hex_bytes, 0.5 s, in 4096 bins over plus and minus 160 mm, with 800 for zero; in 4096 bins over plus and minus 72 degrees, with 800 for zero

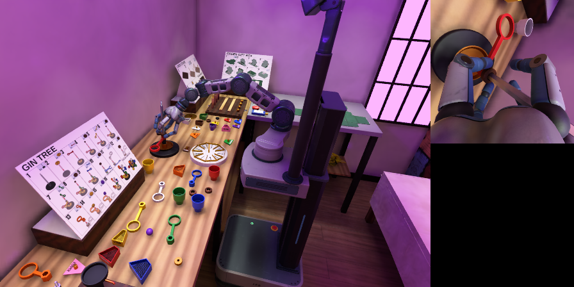R -274 672 1244, -62 72 -30, -77 -49 40, 54, tips 0 -39 158, 35 0 156, 0 34 156, -41 0 157. Base. Camera 802, 2 51 86, 100 -4 0

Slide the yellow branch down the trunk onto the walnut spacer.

7A47A172A80080080097480080E7FF81A80080C80081B80B827800801800800800
